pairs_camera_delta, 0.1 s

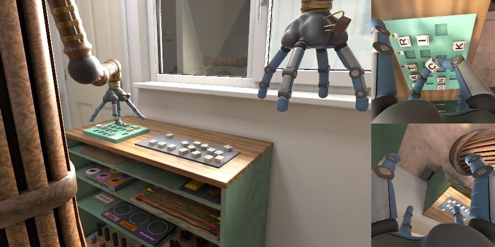R 275 -61 582, 1 96 26, -69 -18 70, 195, tips 0 -110 179, 109 0 179, 0 109 179, -109 0 179. L -365 -16 1370, 2 97 25, 9 25 -96, 22, tips 0 20 179, 135 0 167, 0 -22 179, -137 0 165. Base. Camera 419, -1 -96 -26

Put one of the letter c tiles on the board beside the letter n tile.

R: position x=+0 y=+0 z=+0 | L: position x=-28 y=-9 z=+31 rotation rx=+0.1 ry=-17.8 rz=-4.1 grip=-15 thumb thumb_x=+0 thumb_y=-3 thumb_z=-2 index index_x=+5 index_y=+0 index_z=-5 middle middle_x=+0 middle_y=+5 middle_z=-2 ring ring_x=+0 ring_y=+0 ring_z=+0 | base forward=+0 left=+0 turn_left=+0.0
